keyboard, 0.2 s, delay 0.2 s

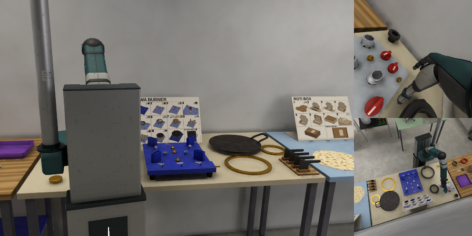R -489 565 1705, 0 100 0, -32 0 95, 61, tips 15 -7 124, 15 94 126, 6 43 74. Base. Camera 1464, 1 26 97, 100 -3 0

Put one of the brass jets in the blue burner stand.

> x21 thumb 0 2 0 index 0 -9 0
